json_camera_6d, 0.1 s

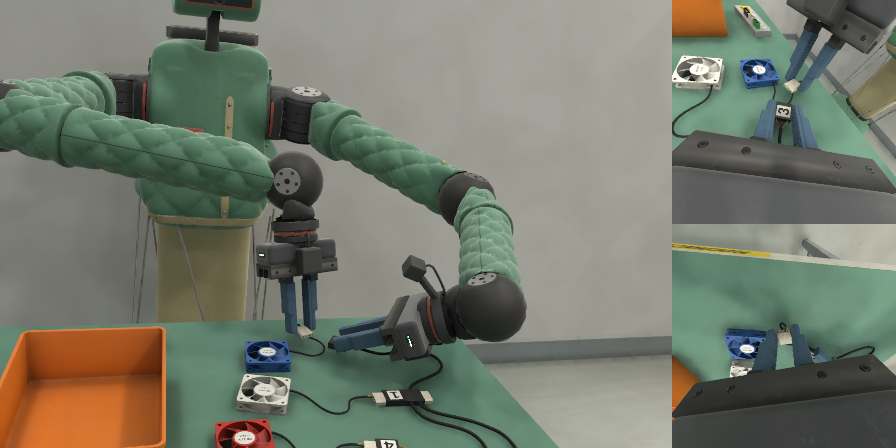R -52 146 901, 5 100 6, 84 -8 54, 20. L 14 162 866, -90 26 35, 28 -26 92, 23. Camera 442, 10 -95 -30
{"right": {"position": [-0.052, 0.146, 0.901], "rotation": [-0.546, -0.027, 0.837, 0.836, -0.077, 0.543], "gripper": 0.020}, "left": {"position": [0.014, 0.162, 0.866], "rotation": [-0.330, -0.930, -0.161, 0.284, -0.260, 0.923], "gripper": 0.023}}

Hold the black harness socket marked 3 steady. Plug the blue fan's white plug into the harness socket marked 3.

{"right": {"position": [-0.057, 0.145, 0.900], "rotation": [-0.673, -0.007, 0.740, 0.736, -0.107, 0.668], "gripper": 0.000}, "left": {"position": [0.007, 0.160, 0.866], "rotation": [-0.317, -0.940, -0.128, 0.361, -0.244, 0.900], "gripper": 0.000}}
